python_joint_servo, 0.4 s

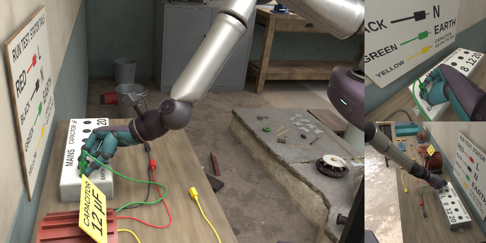R joints -7 73 24 75 40 -34 10, 739 253 71, 45 55 -70, 77 -63 1, 3, tips 14 34 124, 16 60 125, 7 45 63, -10 43 56, -22 42 51. Torso joints 759. Camera 491 869 509, 6 -90 -44, -99 -10 7
arm.servo_j([-0.128, 1.276, 0.424, 1.310, 0.697, -0.601, 0.174])
arm.gripper.move(0.003)
arm.move_thumb(0.014, 0.034, 0.124)
arm.move_index(0.016, 0.060, 0.125)
arm.move_middle(0.007, 0.045, 0.063)
arm.move_ring(-0.010, 0.043, 0.056)
arm.move_little(-0.022, 0.042, 0.051)
torso.move(0.759)

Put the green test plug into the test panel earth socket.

arm.servo_j([-0.130, 1.282, 0.423, 1.308, 0.696, -0.603, 0.176])
arm.gripper.move(0.000)
arm.move_thumb(0.015, 0.057, 0.115)
arm.move_index(0.020, 0.039, 0.116)
arm.move_middle(0.006, 0.044, 0.063)
arm.move_ring(-0.011, 0.043, 0.056)
arm.move_little(-0.021, 0.042, 0.051)
